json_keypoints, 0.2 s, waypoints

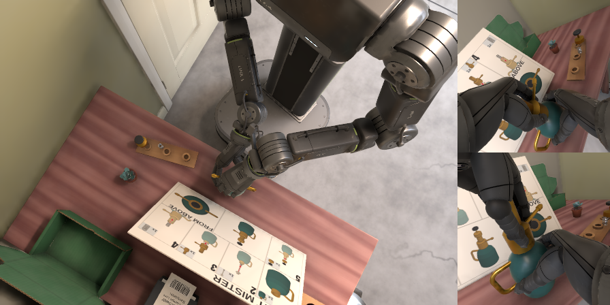R 396 105 44, 44 72 -54, 85 -52 0, 68, tips 13 -4 105, 17 77 106, 3 78 106, -11 77 103, -24 76 92. L 392 99 111, 0 1 -100, -96 29 0, 28, tips 17 -20 104, 17 -59 105, 3 -62 106, -11 -57 102, -24 -57 92. Base. Camera 471 153 1106, -12 -11 -99, -67 74 0
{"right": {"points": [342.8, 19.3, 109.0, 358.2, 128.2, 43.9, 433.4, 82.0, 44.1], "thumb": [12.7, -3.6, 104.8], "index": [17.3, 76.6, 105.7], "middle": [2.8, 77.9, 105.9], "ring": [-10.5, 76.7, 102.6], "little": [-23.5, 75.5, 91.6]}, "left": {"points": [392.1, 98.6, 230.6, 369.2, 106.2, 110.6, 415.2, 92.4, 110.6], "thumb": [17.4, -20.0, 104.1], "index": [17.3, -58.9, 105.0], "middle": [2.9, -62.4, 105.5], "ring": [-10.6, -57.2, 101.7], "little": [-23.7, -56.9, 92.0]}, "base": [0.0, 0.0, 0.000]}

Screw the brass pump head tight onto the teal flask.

{"right": {"points": [343.4, 18.5, 108.2, 364.8, 123.7, 43.4, 427.2, 85.6, 43.3], "thumb": [13.6, 41.3, 100.7], "index": [16.7, 50.4, 102.9], "middle": [2.8, 64.2, 104.1], "ring": [-9.9, 69.6, 102.7], "little": [-23.6, 75.6, 91.6]}, "left": {"points": [390.1, 101.0, 231.0, 376.5, 110.9, 111.1, 404.2, 92.1, 111.0], "thumb": [8.4, -27.0, 102.1], "index": [17.3, -54.9, 104.0], "middle": [3.7, -56.6, 104.3], "ring": [-10.0, -56.2, 101.7], "little": [-23.6, -56.7, 92.0]}}
